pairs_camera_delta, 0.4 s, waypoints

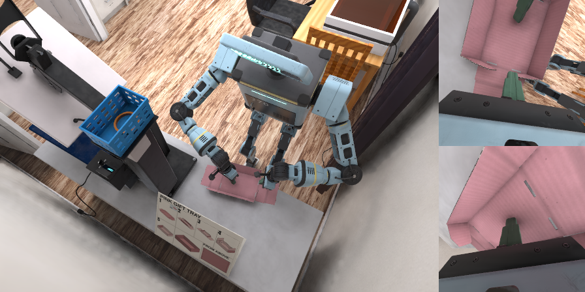R 75 193 1481, 34 63 70, -64 -39 66, 0. L 218 187 1418, -29 35 89, 21 -88 41, 0. Base. Camera 2178, -6 -46 -88

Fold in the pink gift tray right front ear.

R: position x=-16 y=-25 z=-27 rotation rx=+0.7 ry=-4.5 rz=-6.5 | L: position x=-29 y=-14 z=+7 rotation rx=-5.0 ry=-2.3 rz=-0.3 | base forward=+0 left=+0 turn_left=+0.0
